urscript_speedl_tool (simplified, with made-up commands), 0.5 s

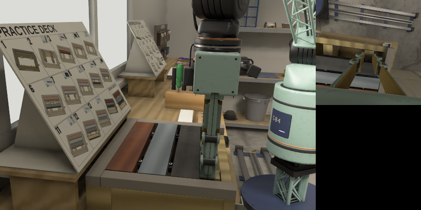R 116 297 586, 0 100 0, -14 0 -99, 32. Base. Camera 388, 1 28 96, 100 -3 0

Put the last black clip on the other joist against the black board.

speedl(in_tool([0.001, -0.017, -0.062, 0.00, 0.00, -0.11]), a=5)
rq_move(208)
set_base([0.000, 0.001, 0.000])
